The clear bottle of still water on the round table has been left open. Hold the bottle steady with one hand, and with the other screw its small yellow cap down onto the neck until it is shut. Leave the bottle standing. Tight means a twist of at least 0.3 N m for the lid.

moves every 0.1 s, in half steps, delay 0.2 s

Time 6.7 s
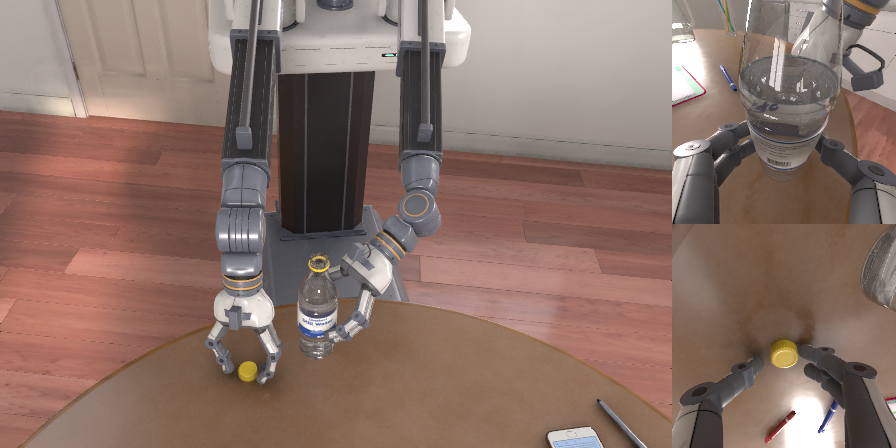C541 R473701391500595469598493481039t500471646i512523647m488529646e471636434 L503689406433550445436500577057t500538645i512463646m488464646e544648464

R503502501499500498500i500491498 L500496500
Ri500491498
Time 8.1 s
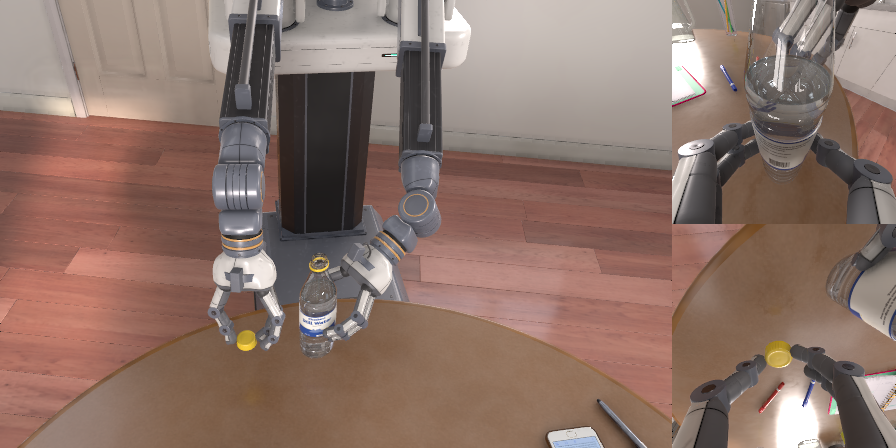C541 R475678394505595469599493492033t500472649i512515647m488529646e471614439 L503689406433550445436500577048t500533645i512467646m488468646e544648464

R538400521500452500500
R545404523500446500500
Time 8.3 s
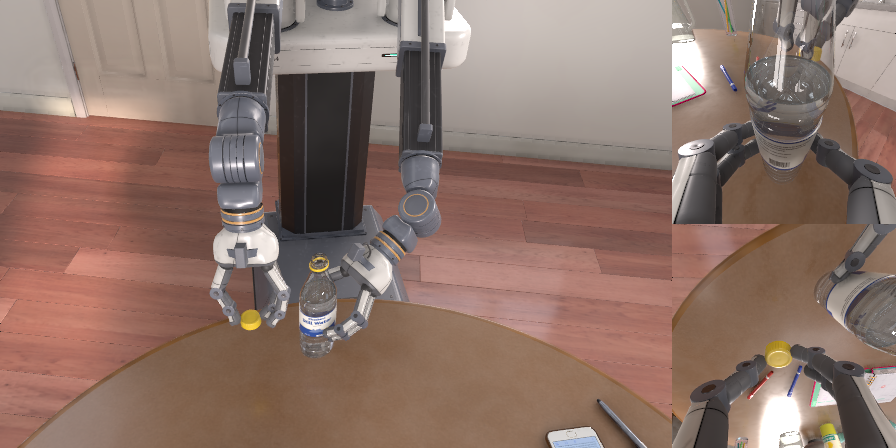C541 R478668396509595470600493506033t500472649i512515647m488529646e471605440 L503689406433550445436500577048t500533645i512467646m488468646e544648464

R552408525500444500500
R559418527500440500500
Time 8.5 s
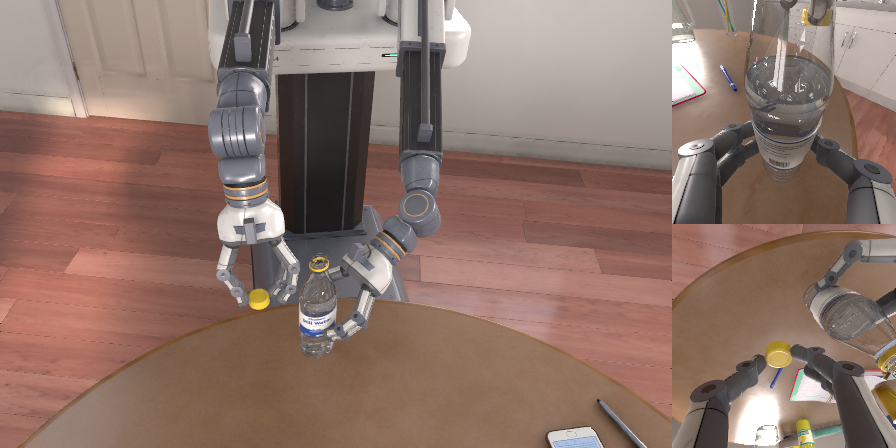C541 R481660398512595472598493519033t500472649i512515647m488529646e472601440 L503689406433550445436500577048t500533645i512467646m488468646e544648464

R564432530499438498500
R566454529499436498500
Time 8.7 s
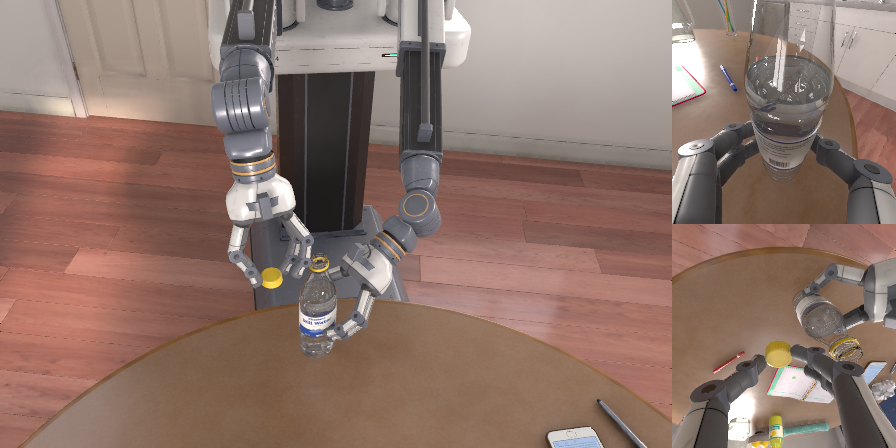C541 R488649401519595476591493542033t500472649i512515647m488529646e475590441 L503689406433550445436500577048t500533645i512467646m488468646e544648464

R560478525500438500500
R545496515500450500500
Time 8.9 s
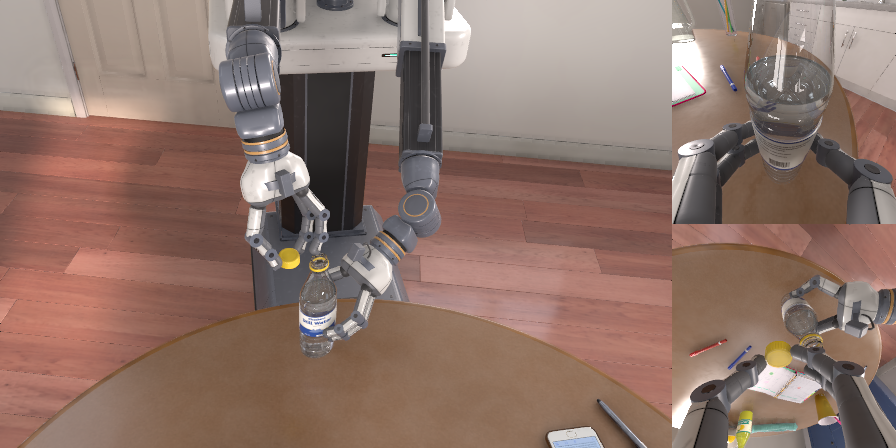C541 R493644403523595479582493556033t500472649i512515647m488529646e477587441 L503689406433550445436500577048t500533645i512467646m488468646e544648464

R530506507500464500500
R512506505500482500500
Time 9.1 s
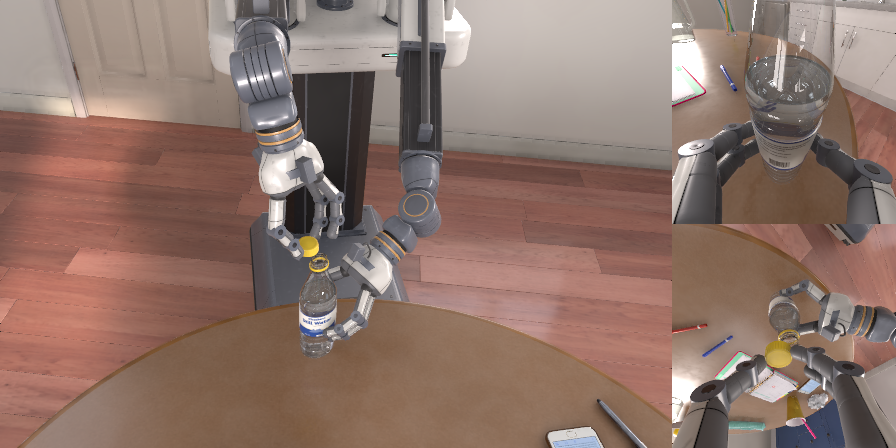C541 R499642405527595484568493573033t500472649i512515647m488529646e480585440 L503689406433550445436500577048t500533645i512467646m488468646e544648464

R505500503
hold
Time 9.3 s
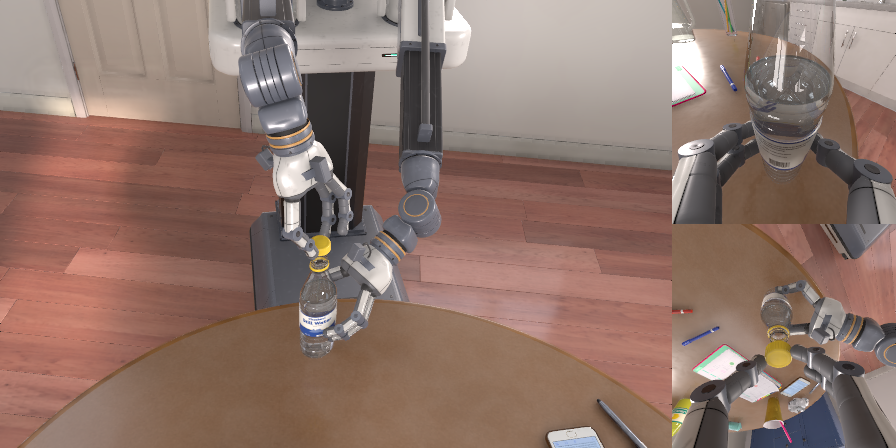C541 R503643406529595489556493583033t500472649i512515647m488529646e482586438 L503689406433550445436500577048t500533645i512467646m488468646e544648464

hold
R497502503
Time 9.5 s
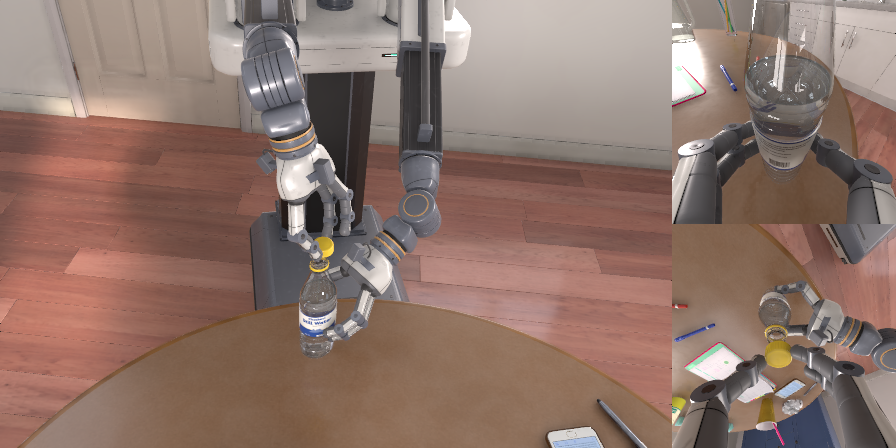C541 R503643406529595489555493583033t500472649i512515647m488529646e482586438 L503689406433550445436500577048t500533645i512467646m488468646e544648464

R495508506
R494516506
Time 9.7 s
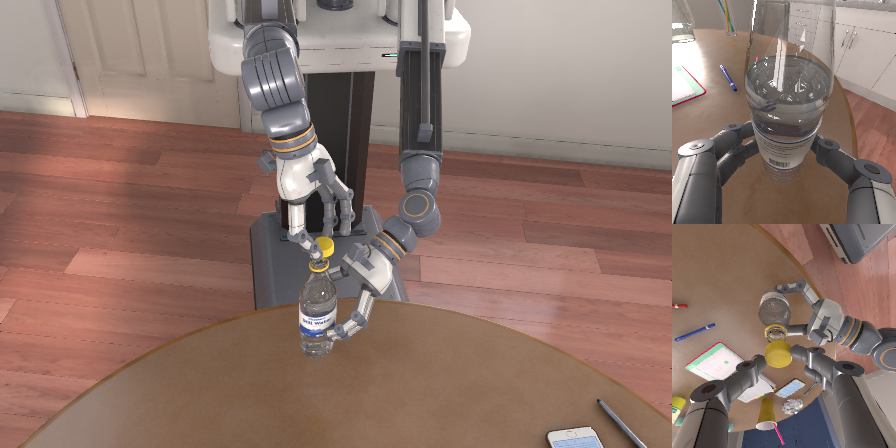C541 R503643406529595489555493583033t500472649i512515647m488529646e482586438 L503689406433550445436500577048t500533645i512467646m488468646e544648464

R495520506
R497522503
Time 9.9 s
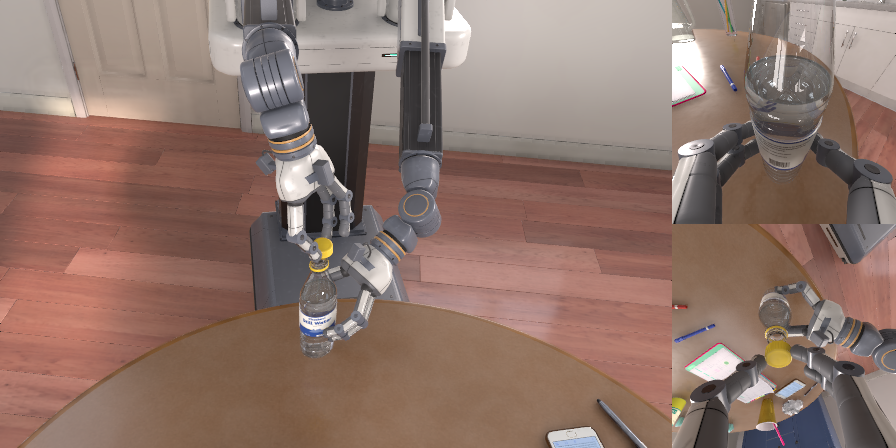C541 R503644406529595489555493583033t500472649i512515647m488529646e482587438 L503689406433550445436500577048t500533645i512467646m488468646e544648464

R499520503
R501514502
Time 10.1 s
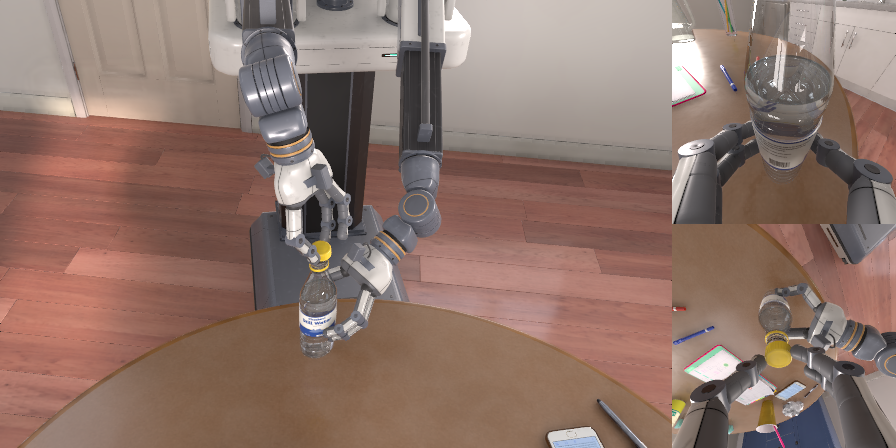C541 R502647407529595489555493583033t500472649i512515647m488529646e481590439 L503689406433550445436500577048t500533645i512467646m488468646e544648464

R501510502
hold
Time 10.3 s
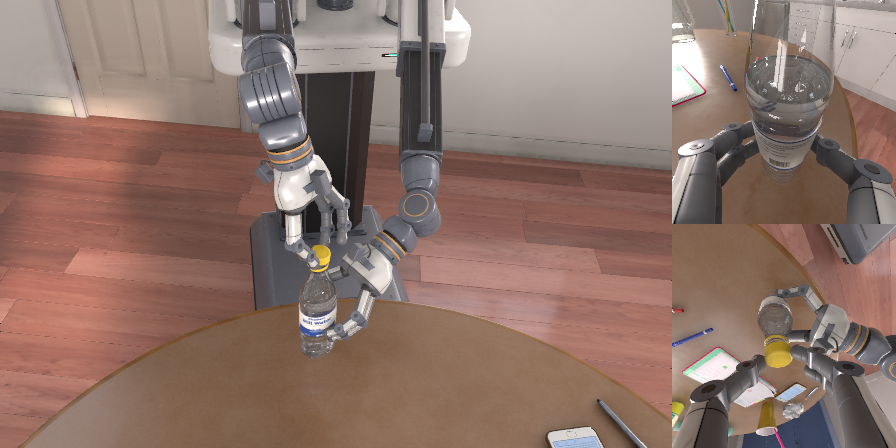C541 R502648407529595489555493583033t500472648i512515648m488529646e481590439 L503689406433550445436500577048t500533645i512467646m488469646e544648464

hold
hold
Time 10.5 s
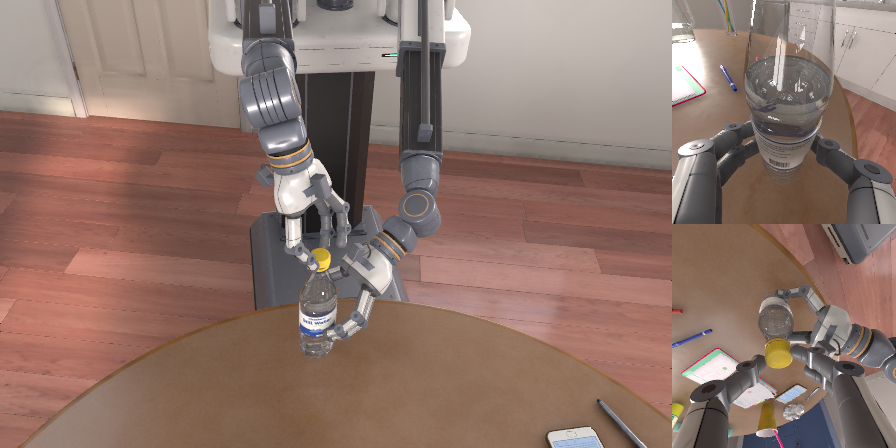C541 R502649407529595489555493583033t500472648i512515648m488529646e481591439 L503689406433550445436500577048t500533645i512467646m488469646e544648464

R501498502t500502500i500496499
Rt500499500i500499500
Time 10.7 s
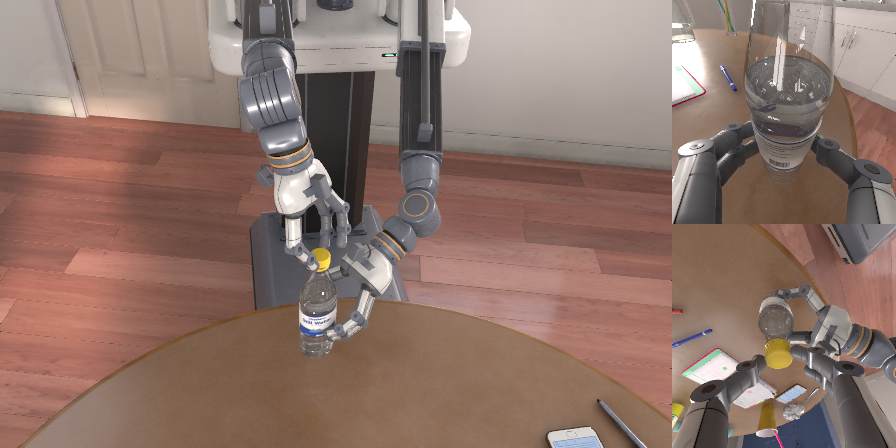C541 R502650407529595489555493583033t500472648i512515648m488529646e481592439 L503689406433550445436500577048t500533645i512467646m488469646e544648464

R500498500503500510500t500498500i500502500m500502500
R499500498509500520500t500497500i500503500m500503500
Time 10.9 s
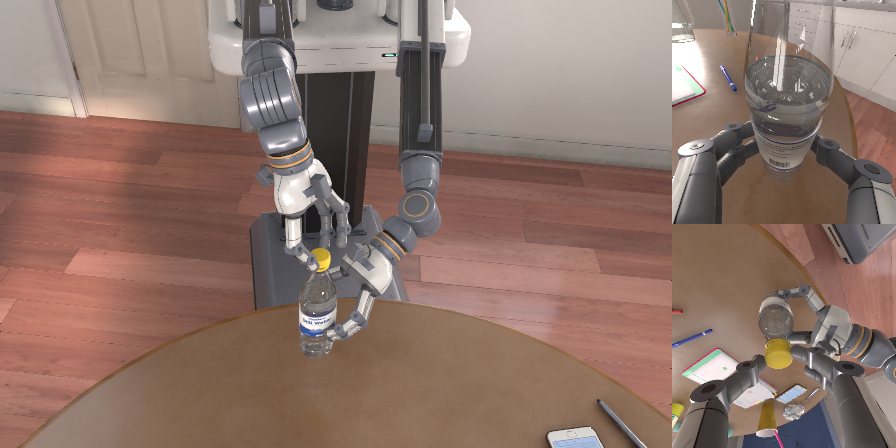C541 R502649407529595489555493583033t500472649i512515648m488529646e481591439 L503689406433550445436500577048t500533645i512467646m488469646e544648464

R499502496512500530500t500496500i500504500m500505500
R499502496513500534500t500495498i500509499m500506500
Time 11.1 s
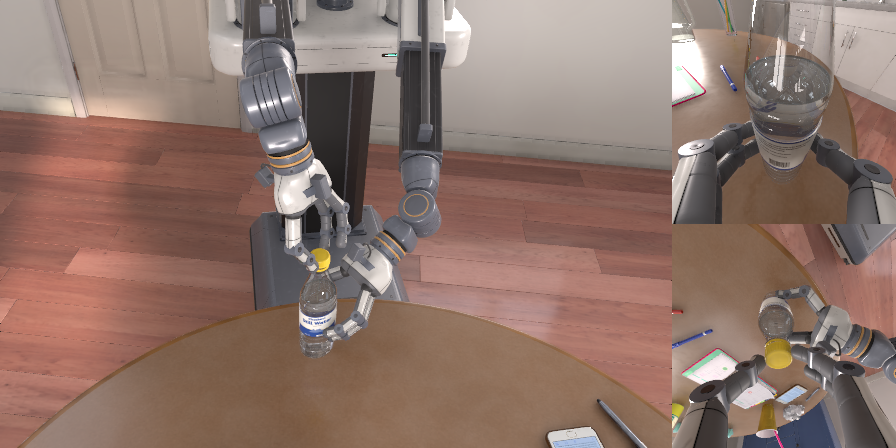C541 R502650407527596490556493583035t500471649i512516648m488530646e482591438 L503689406433550445436500577048t500533645i512467646m488469646e544648464

R497500499510500530500t500499498i500510499m500503500
R498498501508500525500t500503498i500507499m500499500
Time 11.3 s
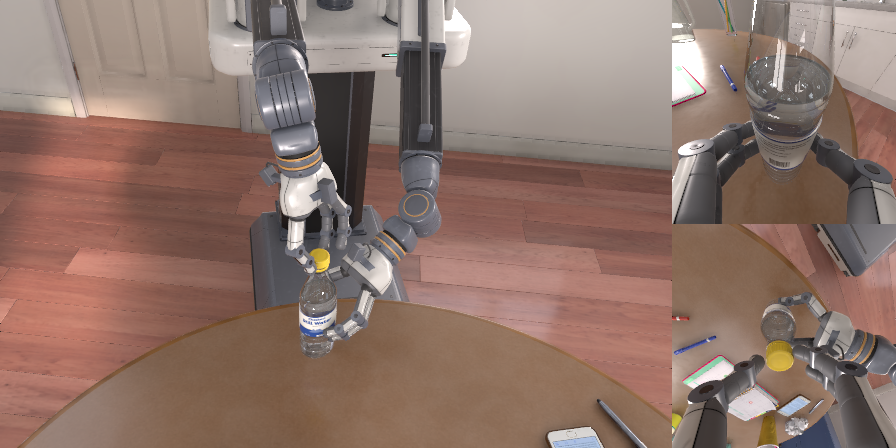C541 R502650406514599495556496583041t500468648i512519648m488533646e490590434 L503689406433550445436500577048t500533645i512467646m488469646e544648464

R498498501505500515500m500496501
Rt500503499m500494500
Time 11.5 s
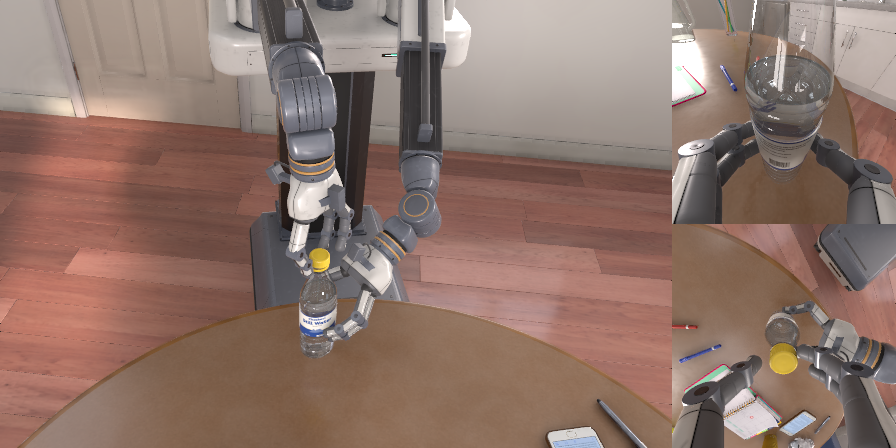C541 R501651406504600498556499583046t500467647i512525647m488535646e494590432 L503689406433550445436500577048t500533645i512467646m488469646e544648464

Rt500502499m500494500
hold
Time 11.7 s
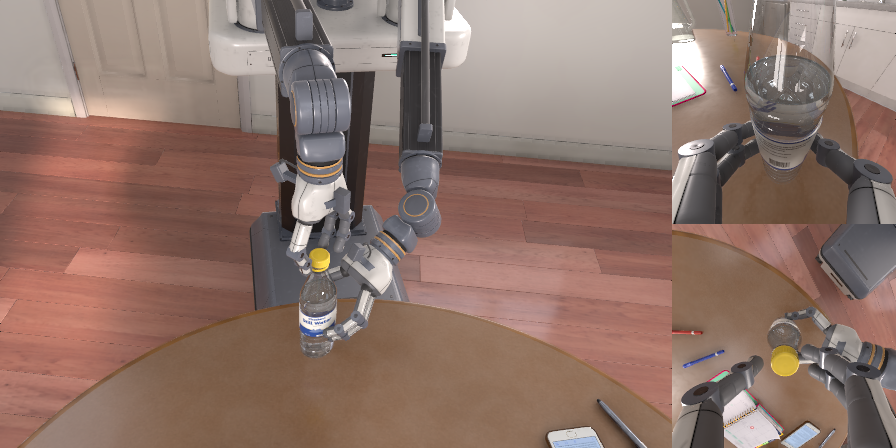C541 R501651406500600500556500583043t500470646i512527647m488533647e495590431 L503689406433550445436500577048t500533645i512467646m488469646e544648464

Rt500501500m500497500
R499498503t500505500i500495500m500495500
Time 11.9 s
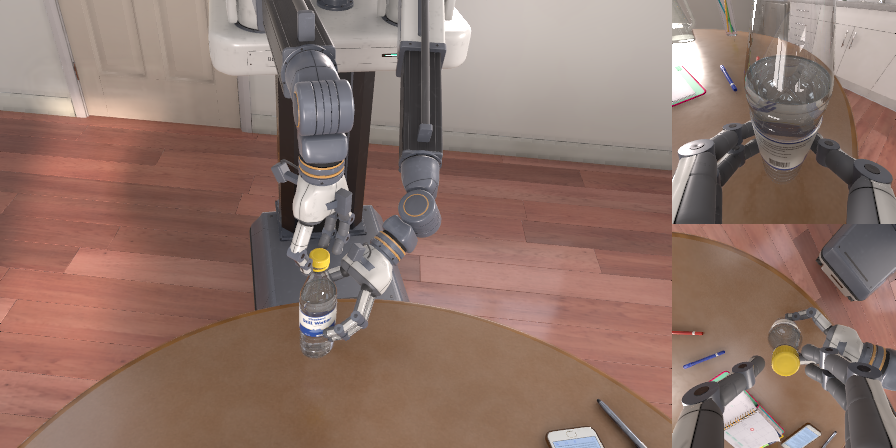C541 R501651406500600500556500583041t500471646i512527647m488530647e495590431 L503689406433550445436500577048t500533645i512467646m488469646e544648464

Rm500495500
Rt500505500i500495500m500495500
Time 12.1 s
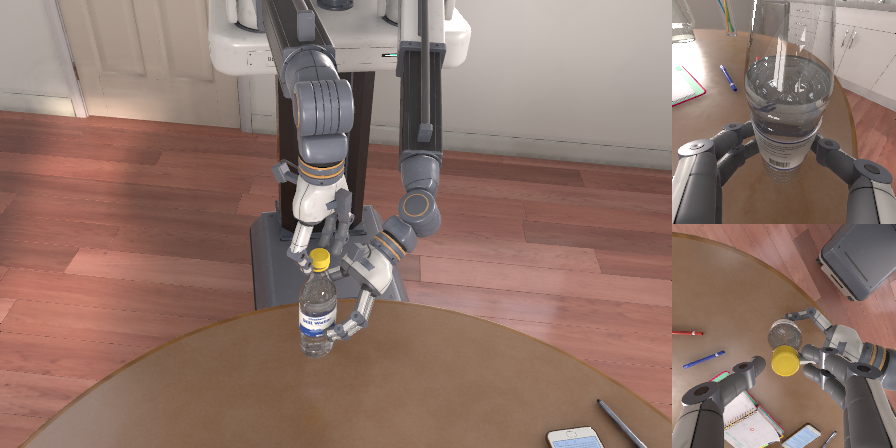C541 R501651406500600500556500583039t500471645i512527647m488528647e495590431 L503689406433550445436500577048t500533645i512467646m488469646e544648464

Rt500505500i500495500m500495500
Rt500505500i500495500m500495500
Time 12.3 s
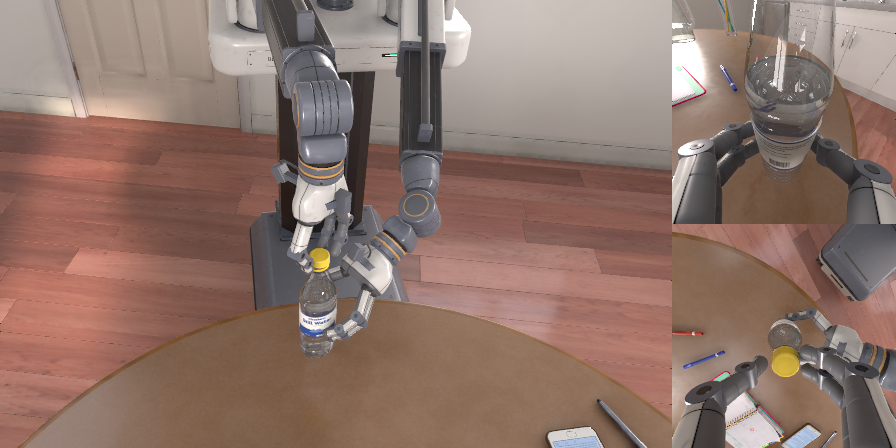C541 R501651406500600500556500583033t500475646i512524647m488525647e495590431 L503689406433550445436500577048t500533645i512467646m488469646e544648464

Rt500505500i500495500m500495500
Rt500506498i500496499m500496499
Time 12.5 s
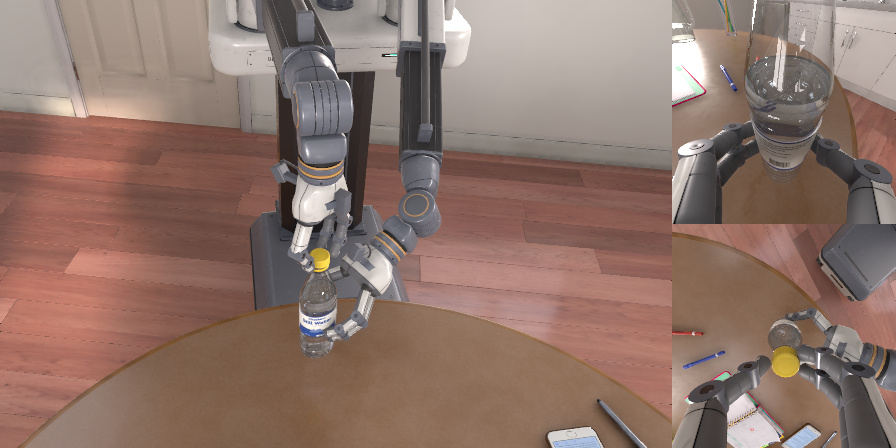C541 R501651406500600500556500583028t500477646i512522647m488522647e495590431 L503689406433550445436500577048t500533645i512467646m488469646e544648464

Rt500518492i500486495m500487495
Rt500529485i500477490m500478491
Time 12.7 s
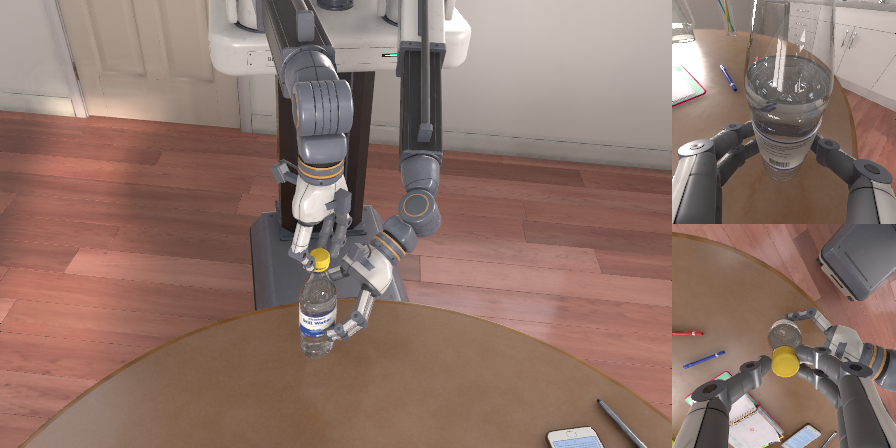C541 R501651406500600500556500583025t500478646i512520647m488521647e495590431 L503689406433550445436500577048t500533645i512467646m488469646e544648464

Rt500532482i500475488m500475489
Ri500474489m500474489
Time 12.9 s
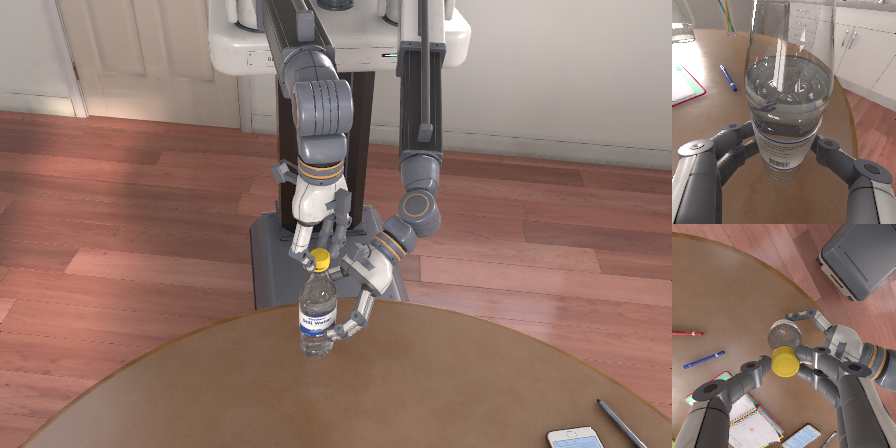C541 R501651406500600500556500583023t500480645i512520647m488520647e495590431 L503689406433550445436500577048t500533645i512467646m488469646e544648464

Rt500531483
hold
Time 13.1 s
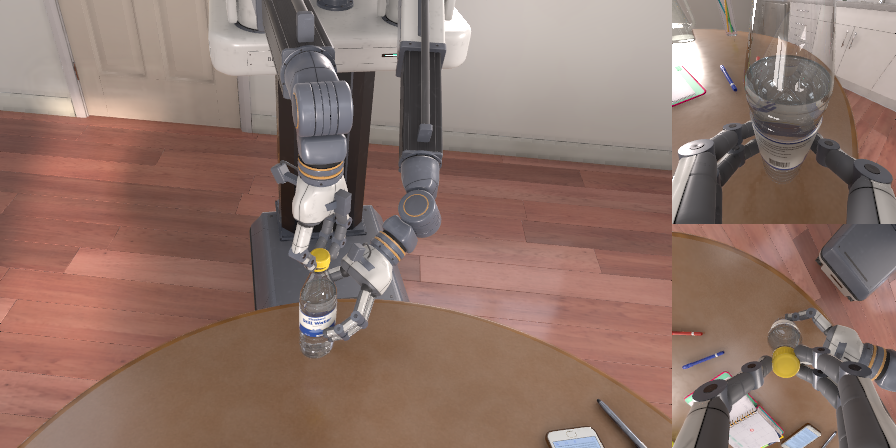C541 R501651406500600500556500583021t500481645i512519646m488520646e495590431 L503689406433550445436500577048t500533645i512467646m488469646e544648464

hold
R499496503500512500500
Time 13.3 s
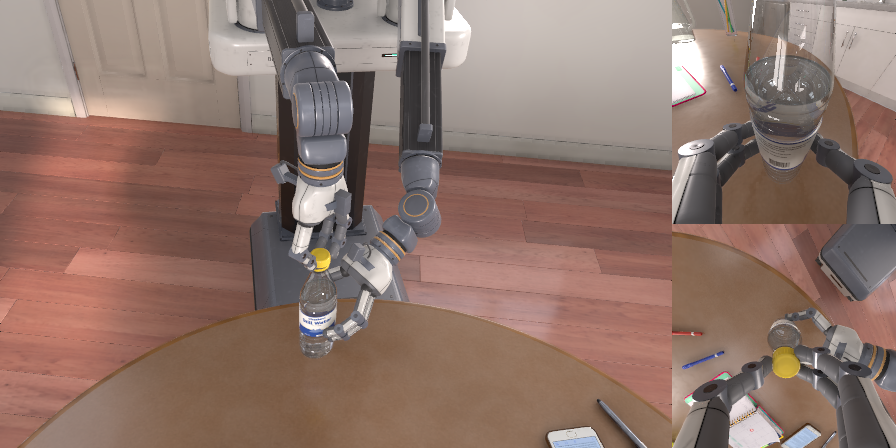C541 R501651406500600500556500583021t500481645i512519646m488520646e495590431 L503689406433550445436500577048t500533645i512467646m488469646e544648464

R499498503500534500500 Lm500514496
R499498503500564500500
